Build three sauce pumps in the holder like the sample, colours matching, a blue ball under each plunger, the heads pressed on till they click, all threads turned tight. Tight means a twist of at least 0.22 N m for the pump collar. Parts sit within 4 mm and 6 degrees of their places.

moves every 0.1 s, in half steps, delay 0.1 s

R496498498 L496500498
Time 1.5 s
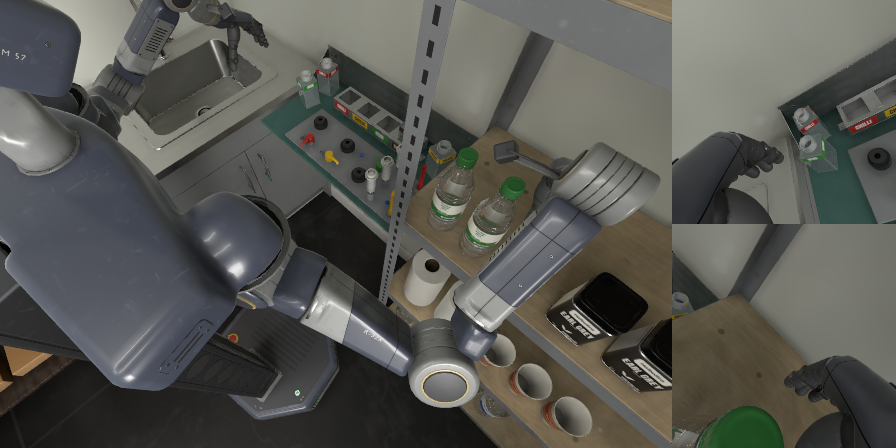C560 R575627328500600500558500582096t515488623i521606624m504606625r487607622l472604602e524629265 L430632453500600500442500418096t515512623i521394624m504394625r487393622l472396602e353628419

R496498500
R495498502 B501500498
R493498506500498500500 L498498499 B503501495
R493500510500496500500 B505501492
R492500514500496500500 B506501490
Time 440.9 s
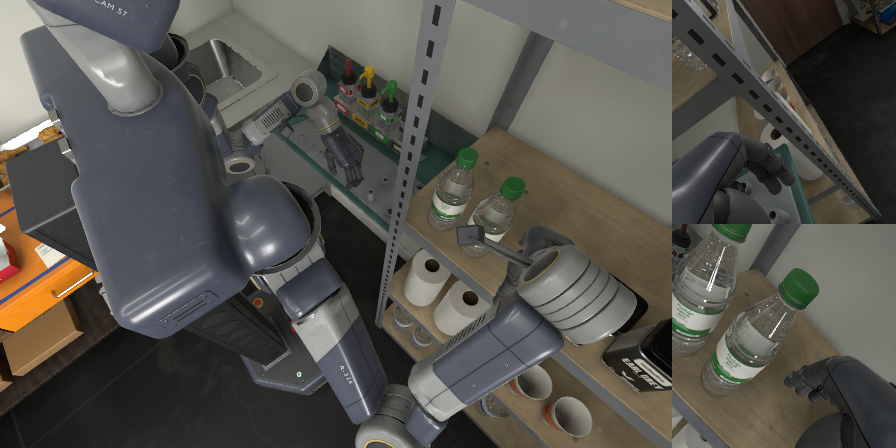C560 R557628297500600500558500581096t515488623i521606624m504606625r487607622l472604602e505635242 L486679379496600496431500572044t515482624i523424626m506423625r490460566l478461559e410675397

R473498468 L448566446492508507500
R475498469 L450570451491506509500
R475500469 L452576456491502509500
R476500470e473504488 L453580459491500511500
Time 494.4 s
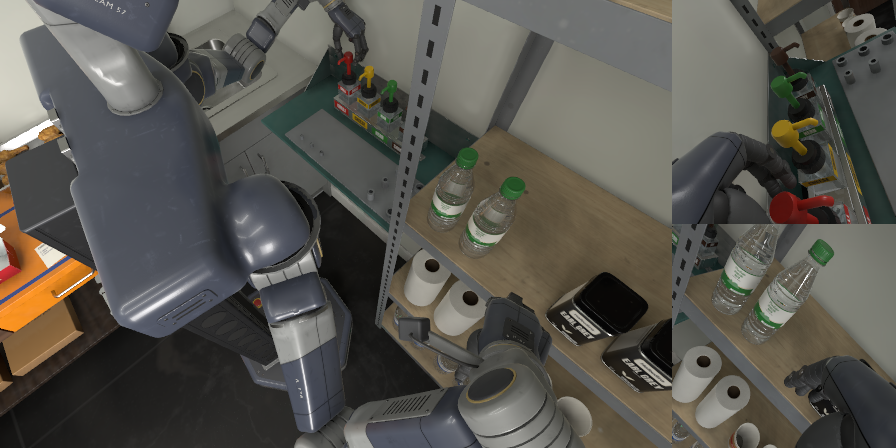C560 R540628273500600500558500581096t515488623i521606624m504606625r487607622l472604602e486639236 L494658482497600495414500551038t515480624i524427625m506428625r490459561l478460555e425633450

Lr500500502l500500502
hold
Lr500500502
L498498499r500500502l501500502
L498490499
L498480499
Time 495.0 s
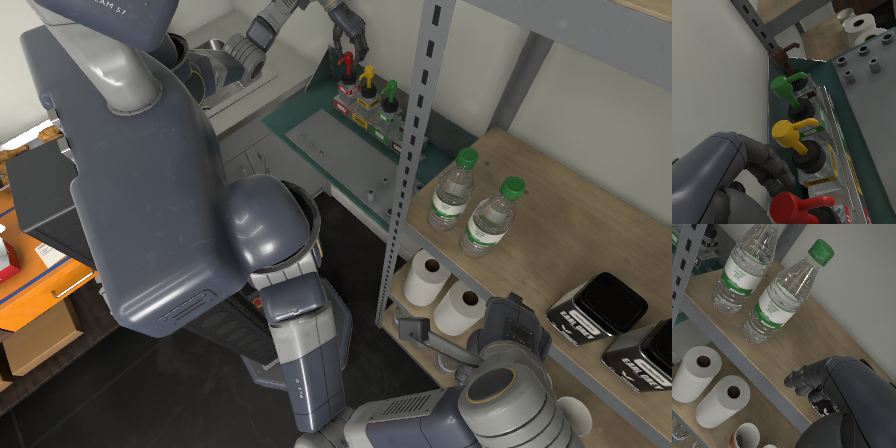C560 R540628273500600500558500581096t515488623i521606624m504606625r487607622l472604602e486639236 L494658482497600495414500551038t515480624i524427625m506427625r490459565l479461559e425633450

L498472499r500501501l500500501
L498468499
L496470498
L498476499
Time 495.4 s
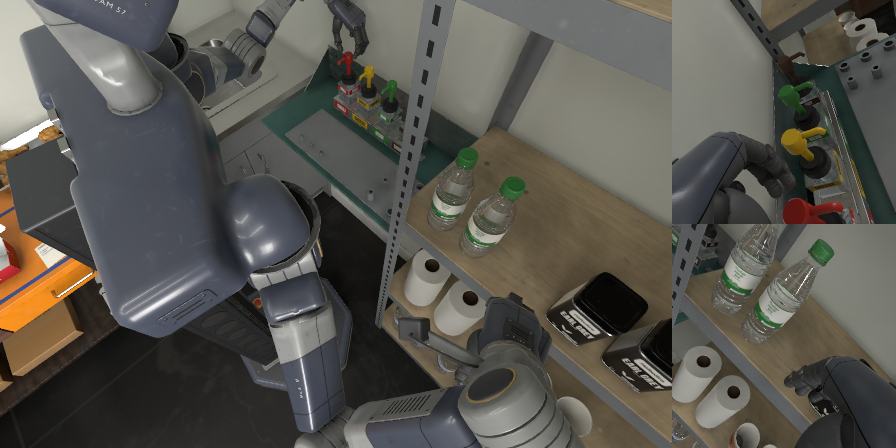C560 R540628273500600500558500581096t515488623i521606624m504606625r487607622l472604602e486639236 L494651482497600495414500551038t515480624i524427625m506427625r490460566l478461560e426630451

L498486499
hold
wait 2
Lt500495500i500505500m500504500
L498500499501500498500
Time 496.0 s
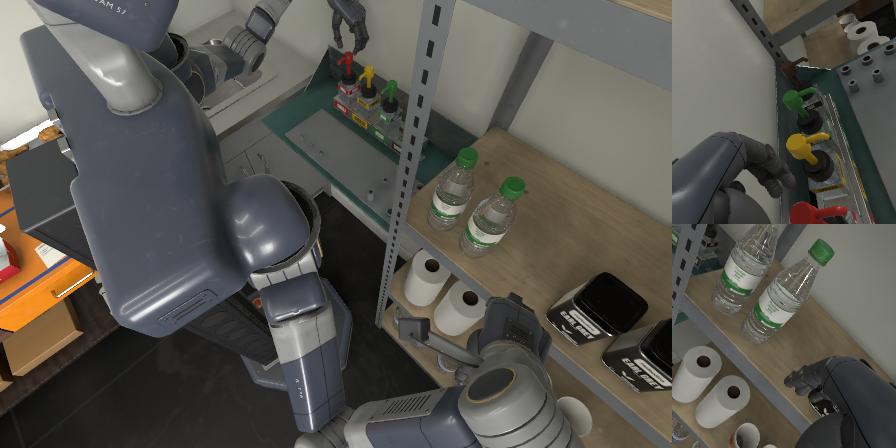C560 R540628273500600500558500581096t515488623i521606624m504606625r487607622l472604602e486639236 L494650482497600495414500551037t515479624i524428625m506428625r490460566l478461560e426629452

L498500499503500499500i500505500m500504500
L498502499503500499500t500496500i500505500m500504500
L498502499503500499500i500505500m500504500
Lt500496500i500505500m500504500
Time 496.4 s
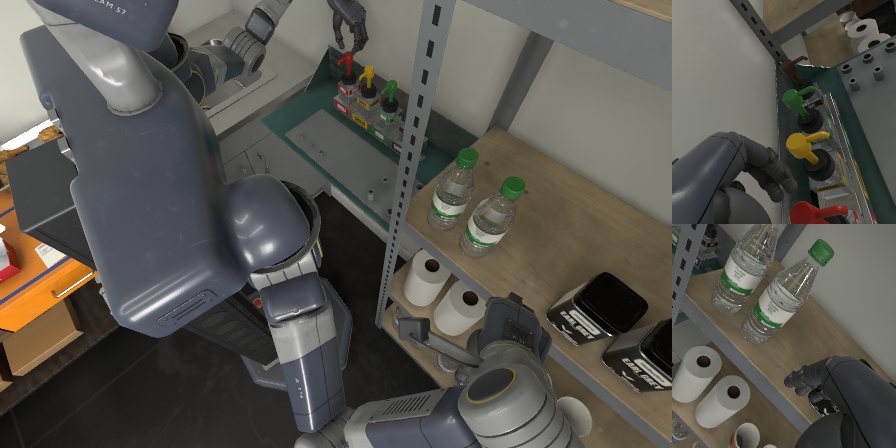C560 R540628273500600500558500581096t515488623i521606624m504606625r487607622l472604602e486639236 L495650482498600497414500551025t515474624i524435626m506433625r490460566l478461560e426630452

L498500499503500499500t500496500i500505500m501504500
L498500499503500497500t500496500i500505500m501504500
Lt500496500i500505500m500504500
L496500498t500496500i500506500m500504500
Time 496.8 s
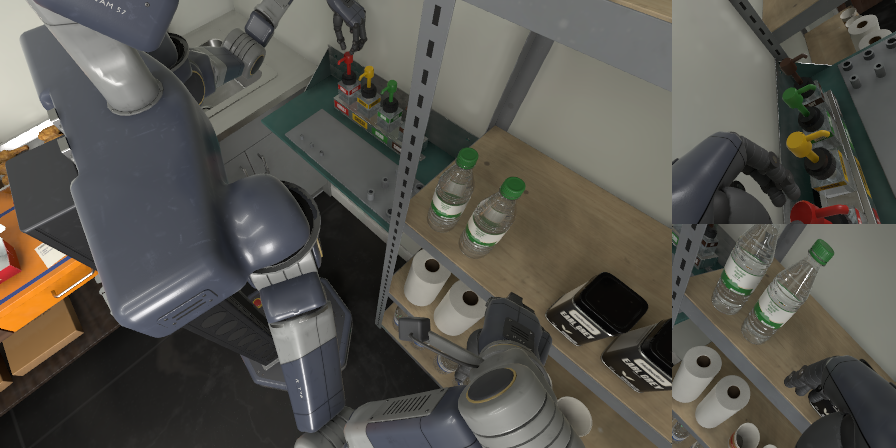C560 R540628273500600500558500581096t515488623i521606624m504606625r487607622l472604602e486639236 L495650482499600499414500551015t515470624i524441626m507438625r490460566l478461560e425630451

L498502499503500499500t500496500i500506500m500504500
L498502499t500496500i500506500m500504500
L498506499501500498500t500496500i500505499m500504500
L496514498t500496500m500504500
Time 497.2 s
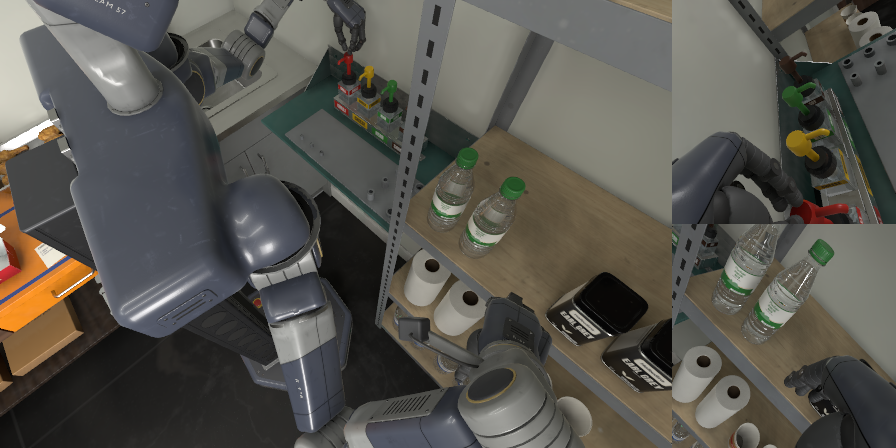C560 R540628273500600500558500581096t515488623i521606624m504606625r487607622l472604602e486639236 L495651482500600500414500551004t515465624i524448626m506443625r490460566l478461560e425631451

L496518498t500496500i500502500m500505500
L498522499t500495500m500505500e494506499
L497532501t500494500
L497540501t500493499
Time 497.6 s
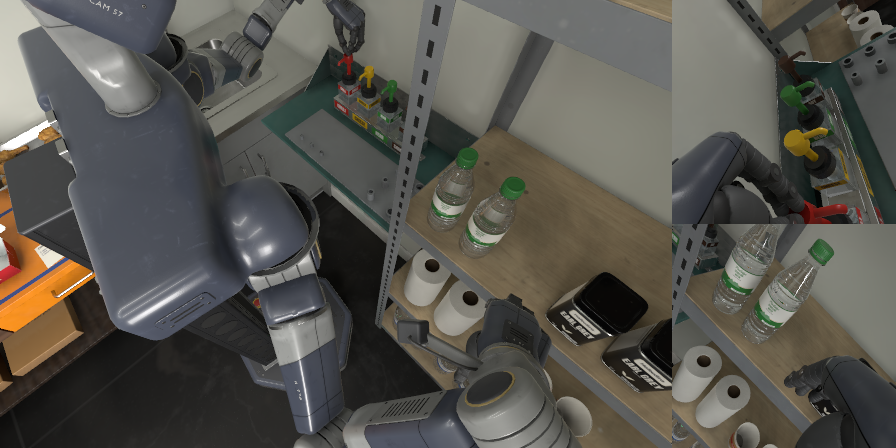C560 R539628272500600500558500581096t515488623i521606624m504606625r487607622l472604602e486639236 L495652482501600501414501552000t515465626i523452625m506449624r490460566l478461560e424632451

L499546502t500492498i500499500
L498548504t501488496i500501499m500502499r500500498l501500498
L498546504t502484495i499503499m499504499r500500497
L500544504l501500497
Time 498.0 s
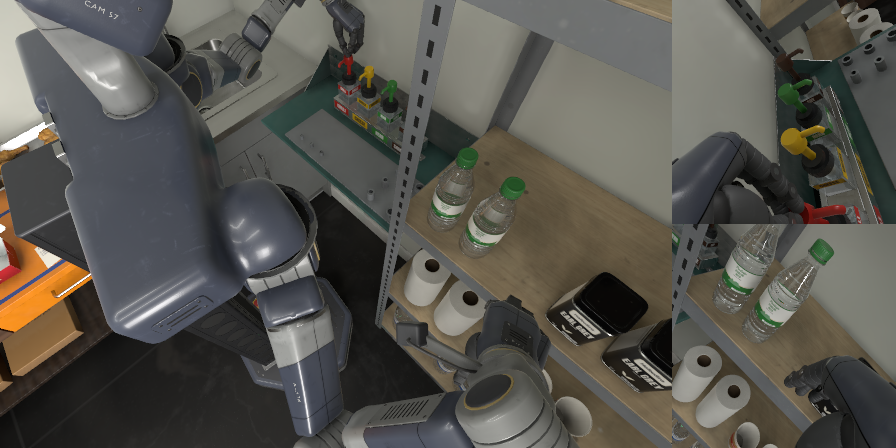C560 R539628272500600500558500582096t515488623i521606624m504606625r487607622l472604602e487639237 L494653482501600502414500551000t514462625i523453624m506452624r490460564l479461558e424633451

L502536505t502485495r500500497l501500497
L503524503r500500497
L504508502
L504492502r500500497l500500498
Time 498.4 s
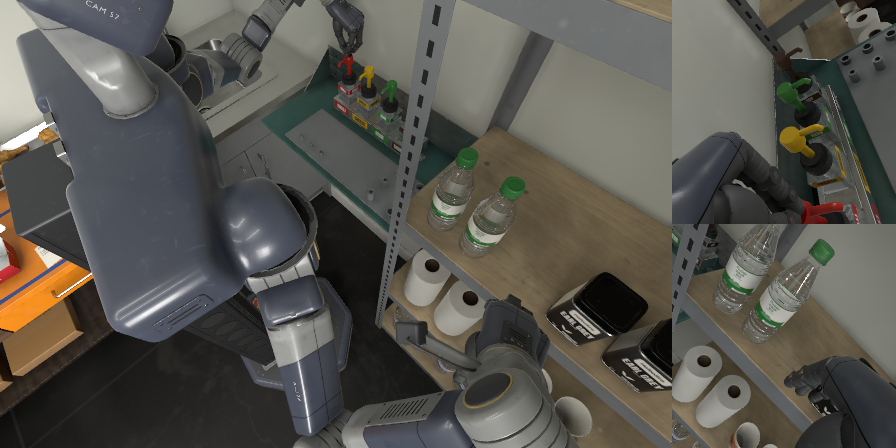C560 R539628272500600500558500581096t515488623i521606624m504606625r487607622l472604602e487639236 L494653482500600501414500551000t514460624i523453625m505452624r490460561l479461555e424632451

L502482501l500500498
L497476497i499503498r500499497l500500498
L494482495l500499498
L495492498r500499498
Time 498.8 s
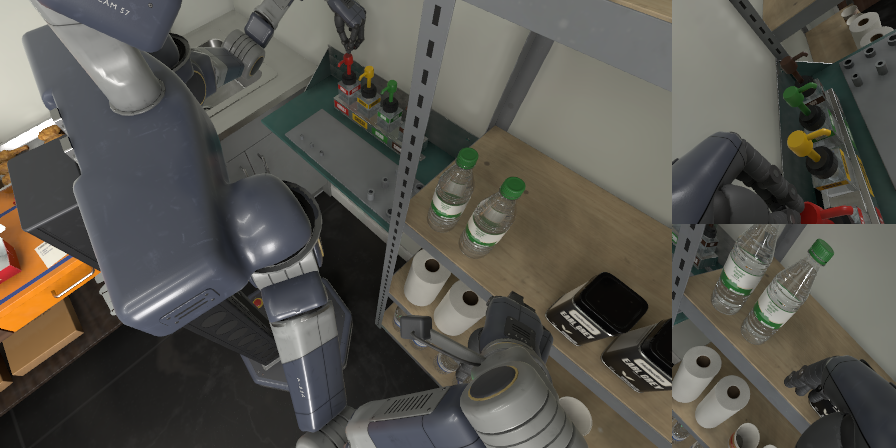C560 R540628273500600500558500581096t515488623i521606624m504606625r487607622l472604602e486639236 L495650482500600500414500551000t514459624i523452625m505452624r490460558l479460553e425631451

Lr500499498
Ll500499499
Lr500499499l500499499
Lt501496499i500501500m501499500r500499499l500499499
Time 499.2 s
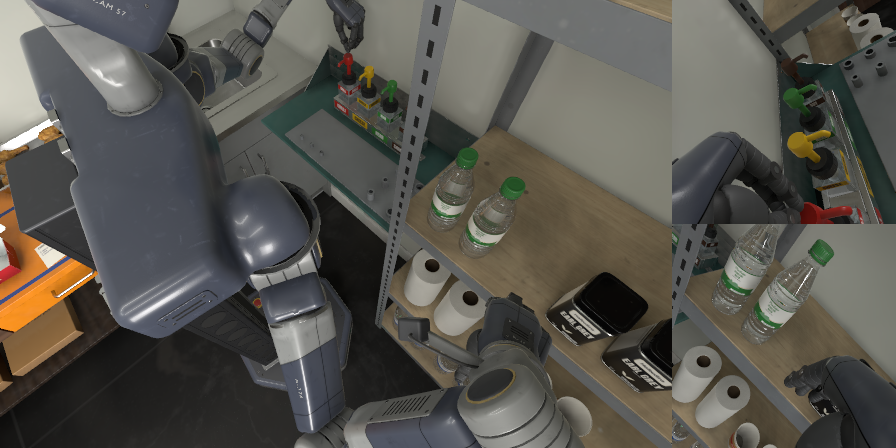C560 R540628273500600500558500581096t515488623i521606624m504606625r487607622l472604602e487639236 L495650482500600500414500551000t515459624i523451625m505452624r490459557l478459551e425631451

L498502499r500499501l500500501
L500510500i500501500r500500502l501501502
L500516500r500500503l501501503
L500518500
